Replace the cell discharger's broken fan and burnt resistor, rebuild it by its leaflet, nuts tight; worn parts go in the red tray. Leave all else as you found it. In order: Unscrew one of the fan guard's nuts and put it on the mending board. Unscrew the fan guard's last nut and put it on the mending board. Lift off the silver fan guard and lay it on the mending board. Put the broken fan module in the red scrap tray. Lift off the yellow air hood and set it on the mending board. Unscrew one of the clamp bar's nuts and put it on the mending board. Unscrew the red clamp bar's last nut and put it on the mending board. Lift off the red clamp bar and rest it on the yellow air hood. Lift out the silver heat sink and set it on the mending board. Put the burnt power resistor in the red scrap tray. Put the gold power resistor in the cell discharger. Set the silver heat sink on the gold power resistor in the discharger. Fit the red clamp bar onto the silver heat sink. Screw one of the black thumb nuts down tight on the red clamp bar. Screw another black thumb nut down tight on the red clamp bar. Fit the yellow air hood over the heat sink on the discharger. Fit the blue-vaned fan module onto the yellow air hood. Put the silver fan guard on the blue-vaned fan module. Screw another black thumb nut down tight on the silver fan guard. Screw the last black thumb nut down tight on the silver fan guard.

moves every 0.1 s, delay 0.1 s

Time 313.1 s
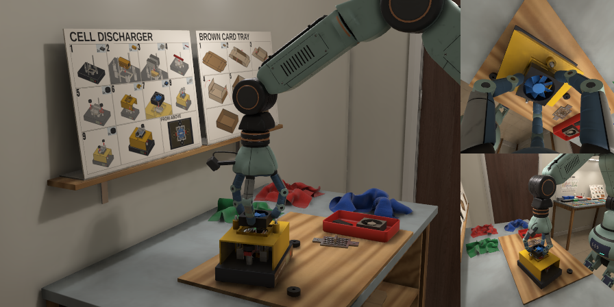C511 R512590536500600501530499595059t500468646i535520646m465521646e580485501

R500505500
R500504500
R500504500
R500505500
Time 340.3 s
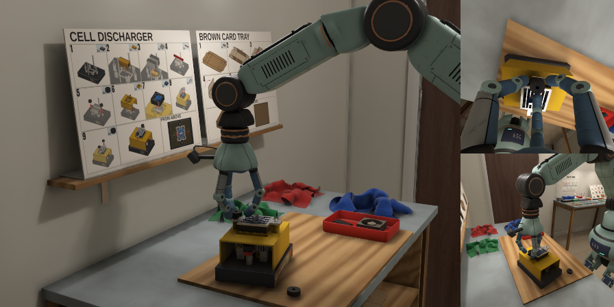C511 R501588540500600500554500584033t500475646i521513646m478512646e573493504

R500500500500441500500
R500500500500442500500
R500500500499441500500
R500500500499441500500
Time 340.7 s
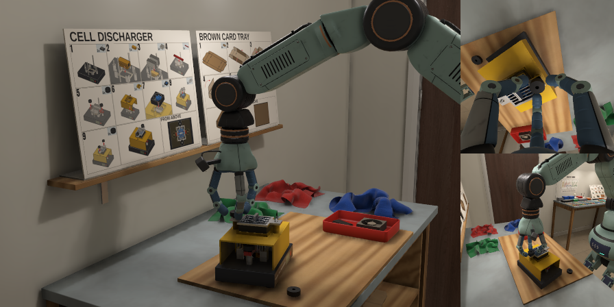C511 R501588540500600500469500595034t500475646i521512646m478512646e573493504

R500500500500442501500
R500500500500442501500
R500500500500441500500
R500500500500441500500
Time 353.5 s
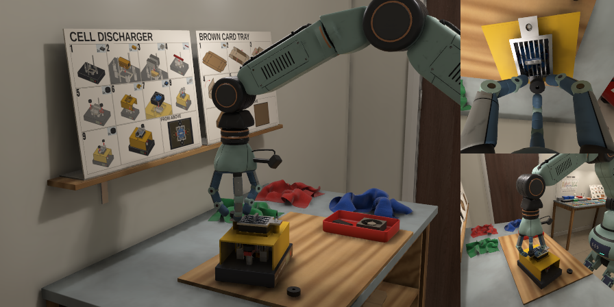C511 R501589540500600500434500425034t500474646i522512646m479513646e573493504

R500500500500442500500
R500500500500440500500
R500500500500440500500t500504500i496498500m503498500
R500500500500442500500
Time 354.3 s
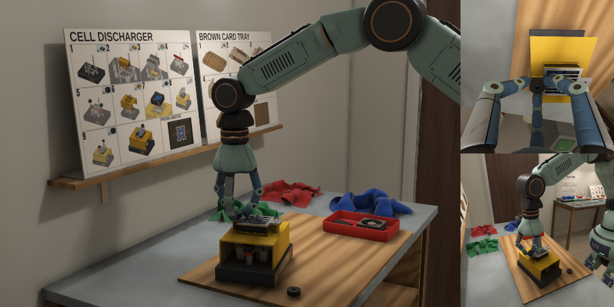C511 R501589540500600500571500430026t500479646i518510646m482511646e573493504

Rt500501500i497498499m503498499
R500500500500503500500t500506497i491495495m509495495
R500500500500521500500t500511494i485491491m515491491
R500500500500541500500t500513494i484491491m516491491
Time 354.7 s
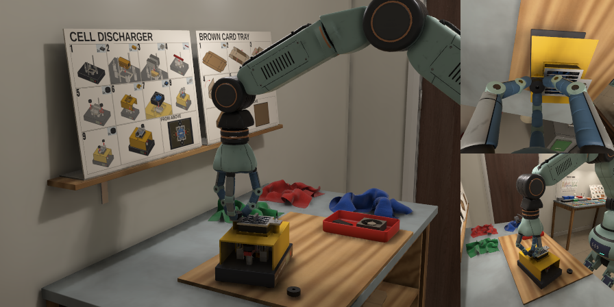C511 R501589540500600500568500427022t500481646i516509646m484509646e573493504

R500500500500551500500t500512494i484491491
R500499500500553500500t500512494i483491490m516491491
R500499500500552500500
R500499500500552500500
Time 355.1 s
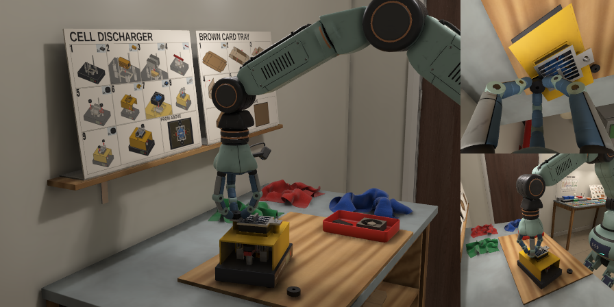C511 R501589540500600500500500400020t500482645i516509646m484509645e573493504

R500499500500551500500
R500499500500552499500
R500499500500553499500
R500499500500551500500
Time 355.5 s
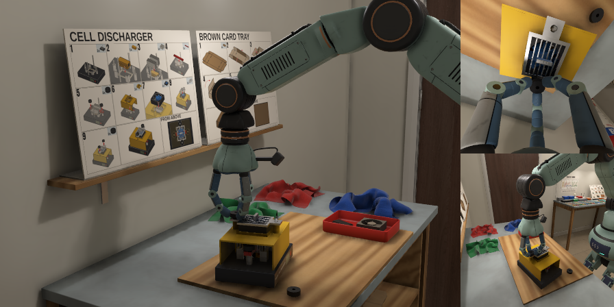C511 R501589540500600500431500428020t500482645i516509646m484509645e573493504

R500499499500552500500
R500499499500552500500
R500499500500552500500
R500499500500553500500
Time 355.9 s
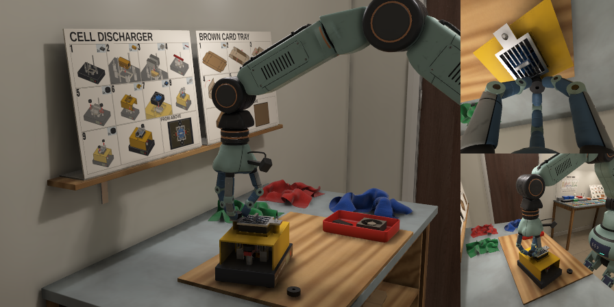C511 R501589540500600500400500496020t500482645i516508646m484509645e573493504

R500499500500552499500
R500499500500552499500
R500499499500553500500
R500499499501551500500
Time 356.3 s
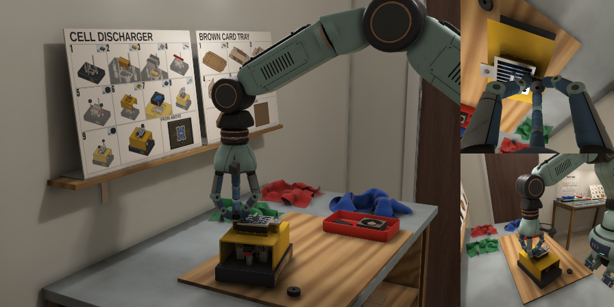C511 R501589540500600500426500568020t500482645i516508646m484509645e573493504

R500499500500544500500
R500499500500537500500
R500499500500534500500
R500499500500534500500
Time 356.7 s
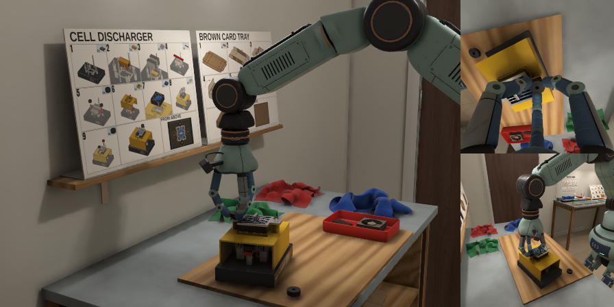C511 R501589540500600500481500598020t500482645i516508646m484509645e573493504

R500499500500534500500
R500499500500533499500
R499499500500534499500
R500499500500534500500
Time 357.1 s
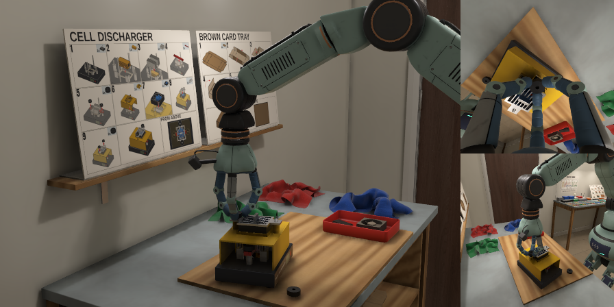C511 R501589540500600500524500597020t500482645i516508646m485509645e573493504

R500499500501534500500
R500499500501533500500t500510495i485494492m512491493
R500499500500533500500t500508496i487497494m508492495
R500499500500533500500i486498494m508490495
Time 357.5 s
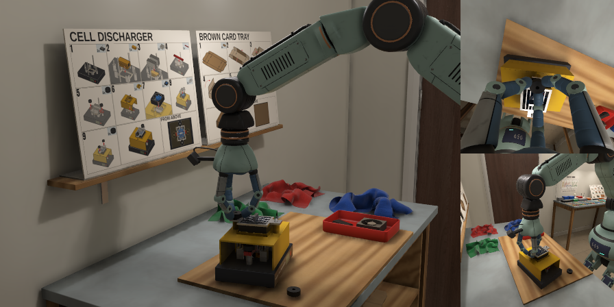C511 R501589540500600500573500569020t500482645i517506645m486511645e573493504

R500499500500533500500i486499494m507489495
R500499500500533500500i486500494
R500499500500534499500m507488495
R500499499500534499500t500509496i484500493m509486493
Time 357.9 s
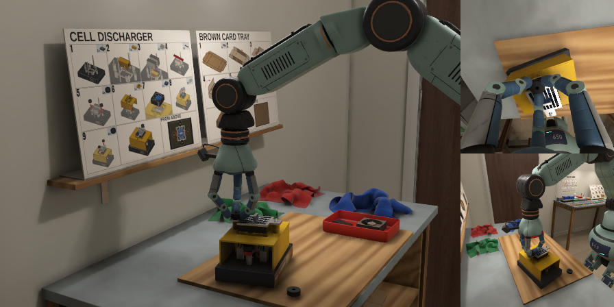C511 R501589540500600500597500526020t500482645i517506645m485512646e573493504

R500499499500534500500t500511495i482499492m511485492
R500499499500532500500t500512495i480499491m512483491
R500499499500520500500i479499491
hold
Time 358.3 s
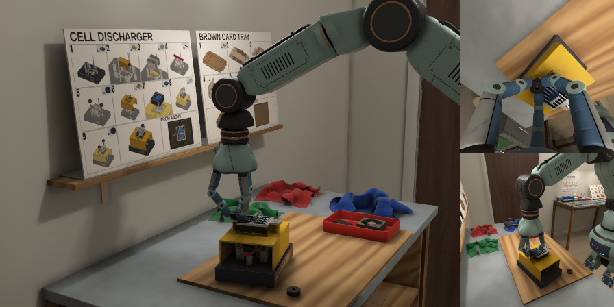C511 R501589540500600500598500480019t500483645i516506645m486512646e573493504

R500500500500500500500i479500490m512482490
hold
hold
Ri479502491m511481490
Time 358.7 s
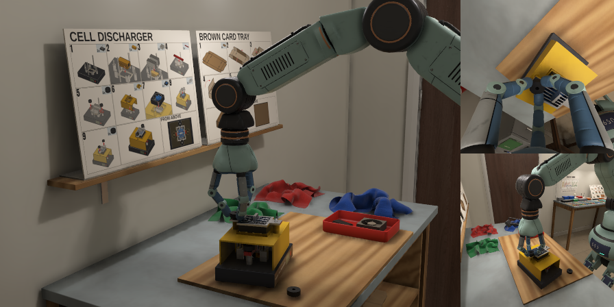C511 R501589541500600500598500478019t500483645i516506645m485512646e573493504

hold
Rt501510495i481499492m513485491
R500499499t500505498i492499497m506493497
Rt500499500i501500500m500501500
Rt500497500i502501500m498501500
R500499500t500497500i502502500m496501500
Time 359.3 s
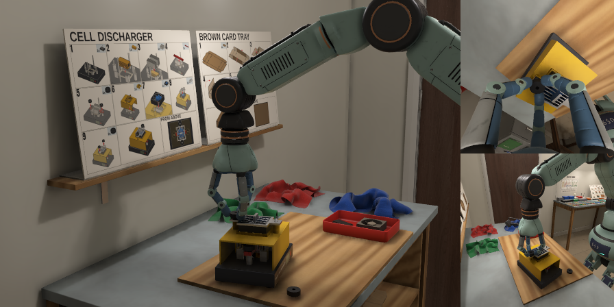C511 R501589540500600500598500478023t500481646i519505646m485514646e573493504

R500499500
Rm498500500
hold
R501494499
R502486498500499500500t500499500i501501500m499501500
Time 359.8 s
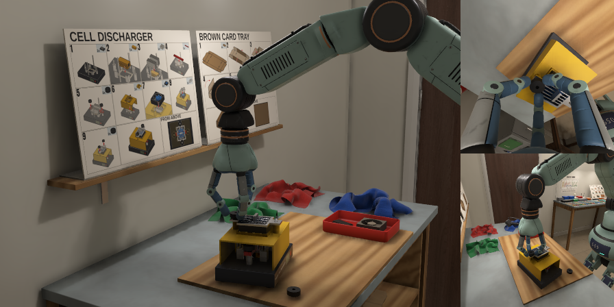C511 R501589540500600500598500478027t500479645i519507646m482514646e573493504

R505483493500489500500i501502500m499500500
R510485486500476500500t500497500i502503500m498500500
R516490479500464500500t500497501i502504501m497499501
R520495474500456500500
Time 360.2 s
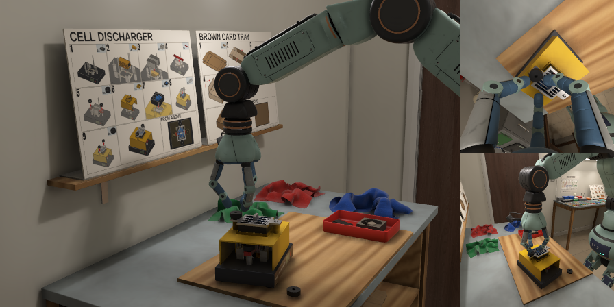C511 R504583537500600500600500495029t500478645i520509646m481514646e576488502

R521499472500453500500t500498501
R521500472499454500500i501501500
R521501473499453500500i500501500
R520502474499453500500i500501500
